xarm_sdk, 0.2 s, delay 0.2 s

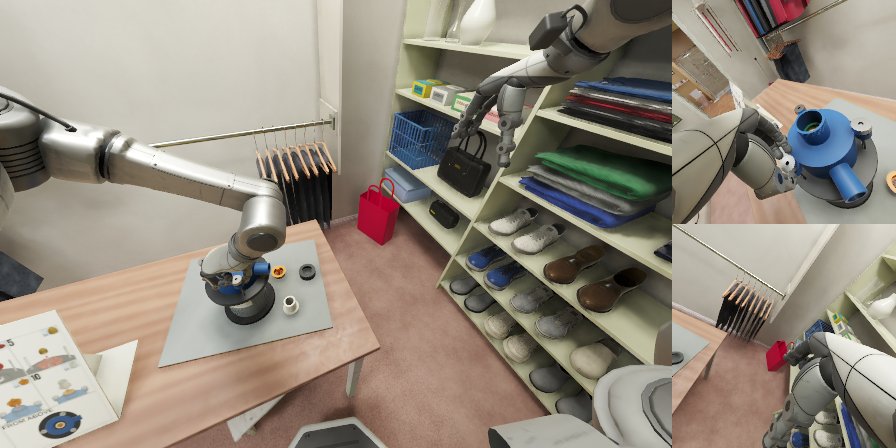R 499 -325 527, 0 0 -100, 100 0 0, 104, tips 9 -10 133, 25 112 135, 7 113 135, -11 113 131. L 476 188 232, 8 3 -100, -6 -100 -4, 29, tips 15 -29 134, 26 -73 135, 7 -73 135, -11 -44 67. Base. Camera 138 -14 699, 73 -10 -68, -13 -99 0
right.set_servo_cartesian([498.9, -325.1, 527.2, -179.9, -0.1, 90.0])
right.set_gripper_position(850)
right.move_thumb(8.8, -10.0, 133.1)
right.move_index(24.9, 112.2, 134.9)
right.move_middle(6.5, 112.7, 135.3)
right.move_ring(-11.4, 113.1, 131.3)
left.set_servo_cartesian([476.5, 188.0, 231.7, -177.8, -4.5, -3.5])
left.set_gripper_position(234)
left.move_thumb(15.0, -28.6, 133.8)
left.move_index(25.7, -73.3, 135.3)
left.move_middle(6.7, -73.5, 135.3)
left.move_ring(-10.6, -44.3, 67.0)
base.move(0.0, 0.0, 0.0)

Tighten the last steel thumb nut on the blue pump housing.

right.set_servo_cartesian([499.3, -324.1, 527.0, -179.9, -0.1, 90.0])
left.set_servo_cartesian([478.3, 188.5, 232.1, -182.1, -4.4, 48.2])
left.move_thumb(15.3, -28.4, 133.8)
left.move_index(25.5, -73.1, 135.5)
left.move_middle(6.6, -73.7, 135.8)
left.move_ring(-10.9, -43.7, 71.0)
base.move(0.0, -0.1, 0.0)
